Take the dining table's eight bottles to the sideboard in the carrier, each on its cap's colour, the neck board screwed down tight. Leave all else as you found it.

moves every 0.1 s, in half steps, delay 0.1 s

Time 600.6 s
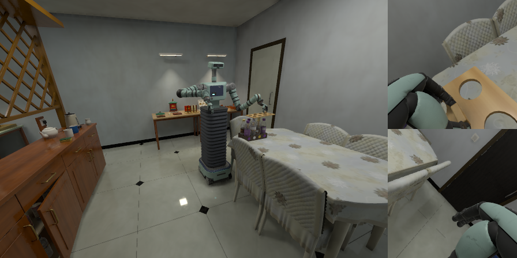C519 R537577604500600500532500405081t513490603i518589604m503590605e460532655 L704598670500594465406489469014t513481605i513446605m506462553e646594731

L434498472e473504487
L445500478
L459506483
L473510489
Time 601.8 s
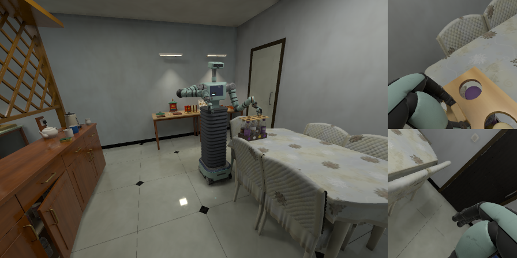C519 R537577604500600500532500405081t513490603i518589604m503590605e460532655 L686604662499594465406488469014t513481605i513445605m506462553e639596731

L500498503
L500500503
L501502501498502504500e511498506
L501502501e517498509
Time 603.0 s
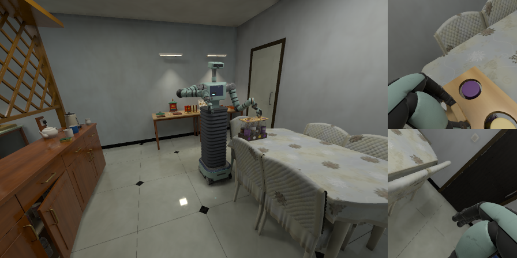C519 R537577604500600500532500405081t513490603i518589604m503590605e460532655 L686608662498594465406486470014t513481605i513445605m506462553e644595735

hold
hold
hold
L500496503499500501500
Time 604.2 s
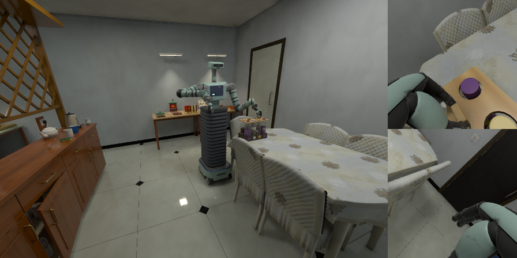C519 R537577604500600500532500405081t513490603i518589604m503590605e460532655 L686610662497593464406485469014t513481605i512445605m506462553e644596736

L500506503
L500506503
L500506503
L500504503
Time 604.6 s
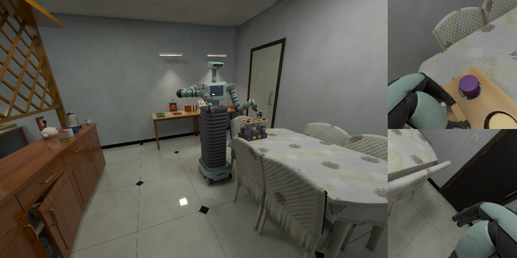C519 R537577604500600500532500405081t513490603i518589604m503590605e460532655 L686613662497593464406485469014t513481605i512445605m506462553e645596737

hold
hold
L500498503500500500500t502484496i502512497
Lt501493499i501505499
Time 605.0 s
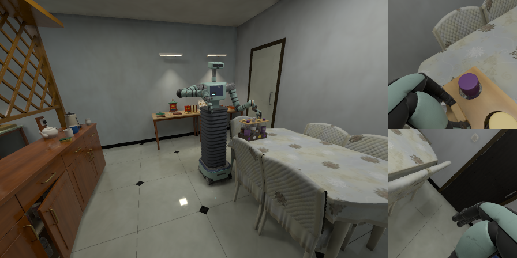C519 R537577604500600500532500405081t513490603i518589604m503590605e460532655 L686614662497593464406485469014t513481605i513445605m506462553e645596738

Lt500501500i500499500
Lt500501500
Lt500502500i500498500
Lt500502500i500498500
Lt500504500i500495500
Lt500505500i500493500m500501504
Lt500503500m500500505
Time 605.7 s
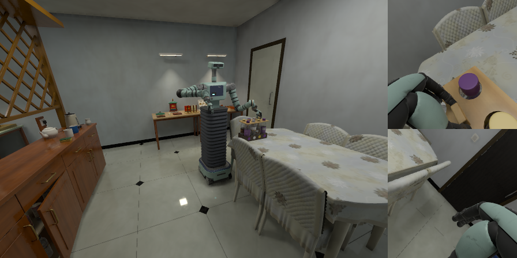C519 R537577604500600500532500405081t513490603i518589604m503590605e460532655 L686614662497593464406485469021t512485605i512440606m506462553e645596738

Lt500501500m500500505
Lt500499500m499500505
Lm499501504
Lm500501503
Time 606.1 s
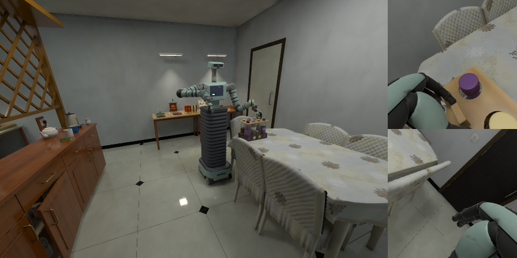C519 R537577604500600500532500405081t513490603i518589604m503590605e460532655 L686614662497593464406485469025t512487605i513435606m505463560e645596738

Lm500500502
hold
hold
L500478503
L500456503500502500500e499496484
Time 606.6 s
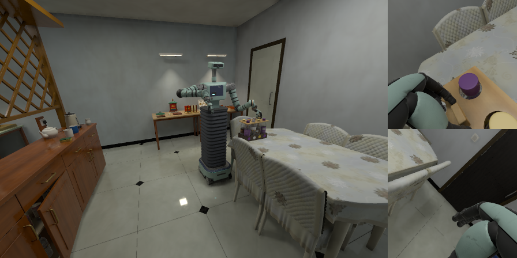C519 R537577604500600500532500405081t513490603i518589604m503590605e460532655 L686612662497593464406485469024t512486605i513435606m505463562e644596737

L501442507500508500500
L505438514501518499500t500502500i500498500
L508456523501528499500t500508500i500492500
L511480529501534499500
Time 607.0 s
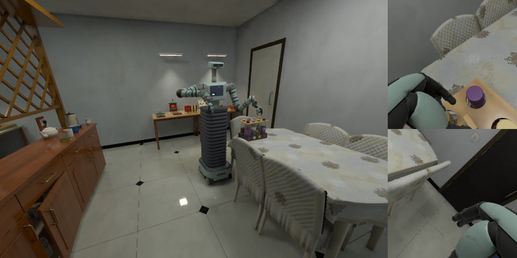C519 R537577604500600500532500405081t513490603i518589604m503590605e460532655 L687601664494593465403485479025t512487605i513434606m505463562e645595735

L512494530503536497500e545494556
L512500530503536497500
L512502530501536499500
L511500529501538499500
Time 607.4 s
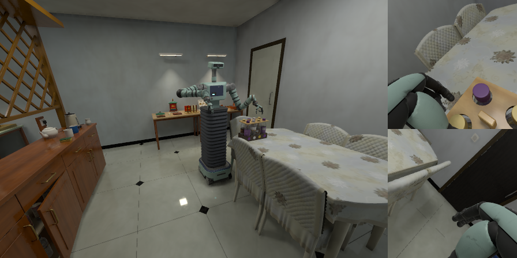C519 R537576604500600500532500405081t513490603i518589604m503590605e460532655 L689601671485594470401488509036t512494605i513428606m505463562e655593749

L511498529501538499500
L511498529501536499500
L511500529501536499500
L511500529501536499500
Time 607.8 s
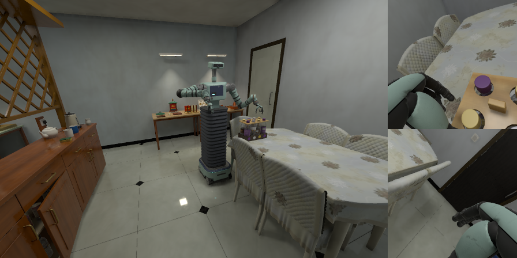C519 R537576604500600500532500405081t513490603i518589604m503590605e460532655 L691601676480595476406489534036t512494605i513427606m505463562e660590758

L511500529501536499500
L509502527504538499500
L509500527504538499500
L509500527501536499500
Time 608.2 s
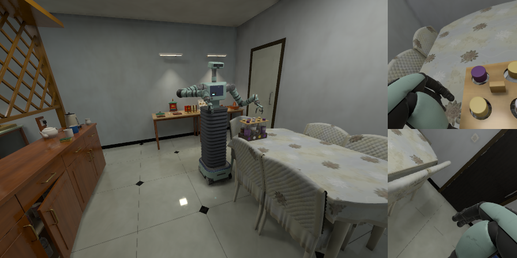C519 R537576604500600500532500405081t513490603i518589604m503590605e460532655 L693602682476596485420489559036t512494605i513427606m505463562e665585768

L509500530501536499500
L509500530503536497500
L508498528501536499500
L508498528501536499500
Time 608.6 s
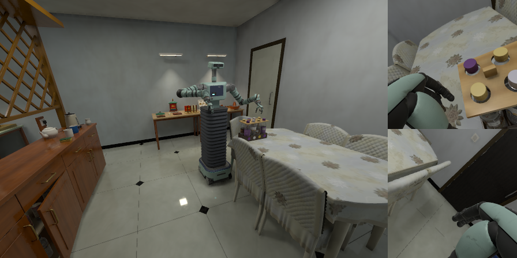C519 R537577604500600500532500405081t513490603i518589604m503590605e460532655 L695603689474596495442488580036t512494605i513427606m505463562e669580777

L509500527503538497500e510486513
L509500527503538497500e508488509
L508500528503536497500e510486510
L508500528503536497500e511484509
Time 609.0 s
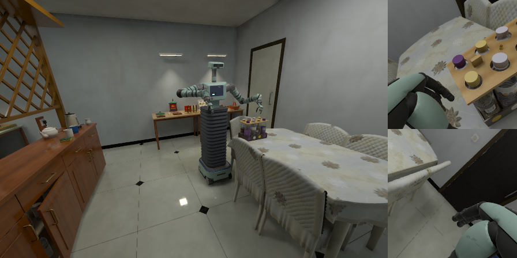C519 R537577604500600500532500405081t513490603i518589604m503590605e460532655 L698603696476597504467488593036t512494605i513427606m505463562e671576780

L508500528501536499500e513484507
L506498527503538500500e513484505
L506500527504538499500
L506500527503536497500
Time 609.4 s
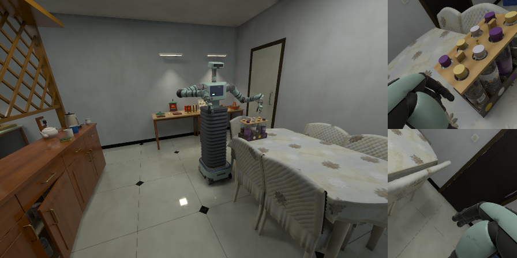C519 R537576604500600500532500405081t513490603i518589604m503590605e460532655 L699604701478597511491486599036t512494605i513427606m505463562e673574781

L506502527503536497500
L505504526503536497500
L505508523503536497500
L504512521503536497500e507498490
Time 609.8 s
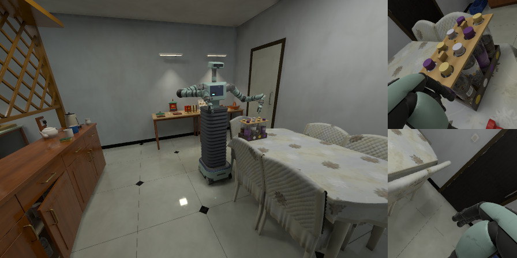C519 R537577604500600500532500405081t513490603i518589604m503590605e460532655 L701605707485597519519484597036t512494605i513427606m505463562e676571781

L502516520503536497500e506502486
L501520516503536497500
L500526511503538497500
L497532506504538499500
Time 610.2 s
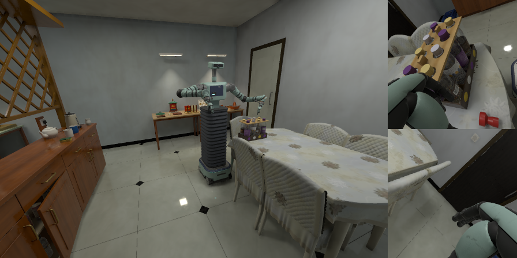C519 R537576604500600500532500405081t513490603i518589604m503590605e460532655 L702610710493597524545482587036t512494605i513427606m505463562e677570779

L494542500503536497500
L493554496503536497500
L488568487503536497500e484534454
L485580478501536499500e476542443
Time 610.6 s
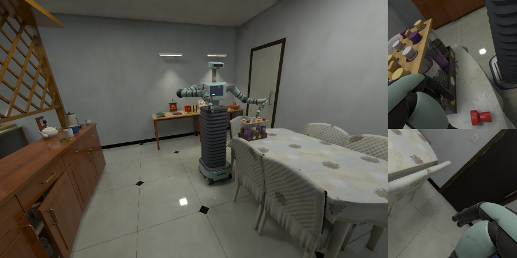C519 R537576604500600500532500405081t513490603i518589604m503590605e460532655 L701622710501596527568479571036t512494605i513427606m505463562e677573773

L482590473503536497500
L481594471502534496500
L481588471502532496500
L484578474502530496500
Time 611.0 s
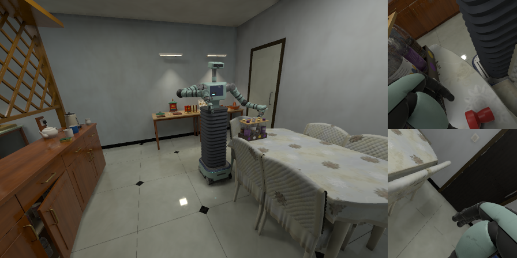C519 R537577604500600500532500405081t513490603i518589604m503590605e460532655 L698643704509596527584478549036t512494605i513427606m505463562e672582758

L488560481500524497500
L492538488500516497500
L496516496
L497502500
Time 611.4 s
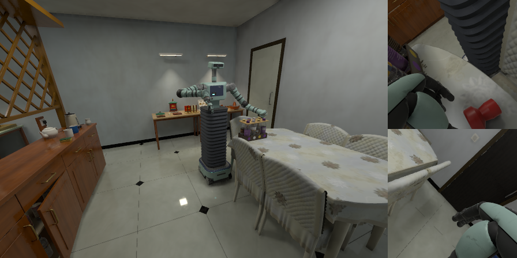C519 R537577604500600500532500405081t513490603i518589604m503590605e460532655 L696655700515595527590476535036t512494605i513427606m505463562e669584747

hold
hold
L500510503
L501522507
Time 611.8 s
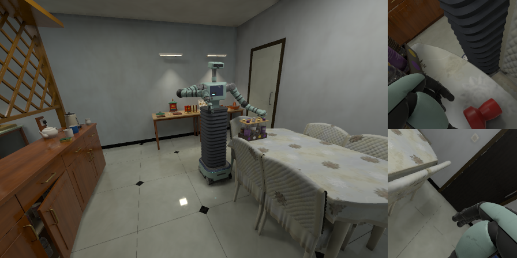C519 R537576604500600500532500405081t513490603i518589604m503590605e460532655 L696655700515595526590476536036t512494605i513427606m505463562e669584746

L501530507
L503534509500498500500
L503530509
L501520507
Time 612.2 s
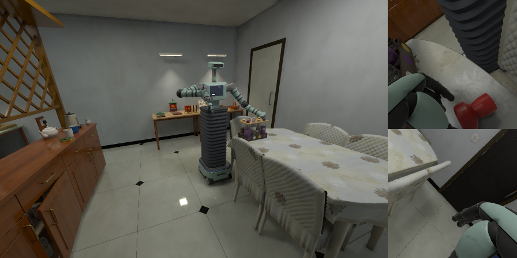C519 R537576604500600500532500405081t513490603i518589604m503590605e460532655 L697663701515595527590476536036t512494605i513427606m505463562e668584743

L500508506
L500500503
hold
Lt500499500i500502500
Lt500497500i500504500
Li500504500
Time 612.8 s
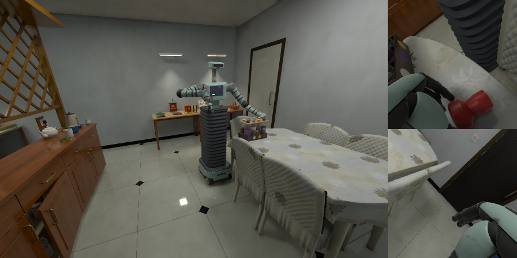C519 R537576604500600500532500405081t513490603i518589604m503590605e460532655 L697665702515595527590476536036t512494605i513428606m505463562e668584741

Li500504500
Lt500497500i500504500
Li500505500
Lt500497500i500505500
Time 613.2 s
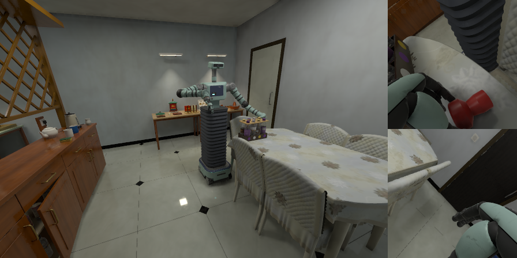C519 R537576604500600500532500405081t513490603i518589604m503590605e460532655 L697665702515595527590476536030t513491605i513433606m505463562e668584741

Lt500497500i500506500
Lt500496500i500506500
Lt500500499i500501500
Lt501496499i501505499m500500499
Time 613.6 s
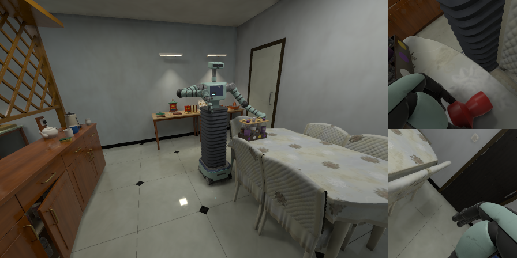C519 R537576604500600500532500405081t513490603i518589604m503590605e460532655 L697665702515595527590476536025t513488605i512438606m505463562e668584741

Lt500490499i501510498m500500497
Lt501486498i502514496
Lm500500497
Lt501485498i502515497m500500497
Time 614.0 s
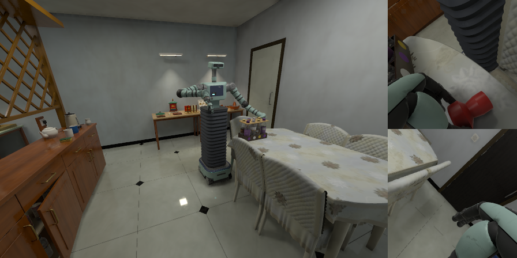C519 R537576604500600500532500405081t513490603i518589604m503590605e460532655 L697665702515595527590476536023t513487604i513439605m505463560e668584741

Li501514497
Lm500500497
L499494501
L499480501
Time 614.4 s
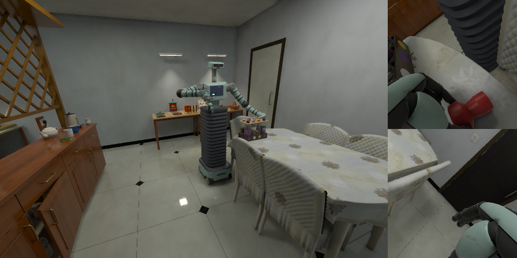C519 R537576604500600500532500405081t513490603i518589604m503590605e460532655 L697665702515595527590476536023t513487605i513440605m505463556e668584741

L499460501497502500500m500500498
L500436503493504498500
L498414504489506497500
L497402506482508495500m500499498
